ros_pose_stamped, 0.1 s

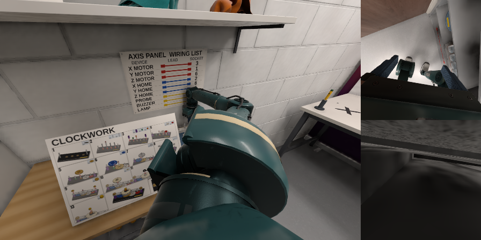R 194 -730 834, 0 0 -100, -49 -87 0, 8. L 292 112 665, 10 -6 -99, 13 -99 7, 110. Base. Head -72 34. Camera 56 -84 1312, 25 -79 -57, -95 -31 0
right_pose: {position: {x: 0.1939, y: -0.7303, z: 0.8338}, orientation: {x: -0.967, y: 0.254, z: 0.000, w: 0.001}}
right_gripper: {position: 0.0084}
left_pose: {position: {x: 0.2916, y: 0.1123, z: 0.6646}, orientation: {x: 0.996, y: 0.068, z: 0.050, w: 0.031}}
left_gripper: {position: 0.1100}
base: {forward: 0.0000, left: 0.0000, turn_left: 0.000}
head: {pan: -1.260, tilt: 0.601}

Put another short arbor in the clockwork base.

right_pose: {position: {x: 0.1942, y: -0.7296, z: 0.8608}, orientation: {x: -0.967, y: 0.254, z: 0.000, w: 0.001}}
right_gripper: {position: 0.0004}
head: {pan: -1.258, tilt: 0.601}
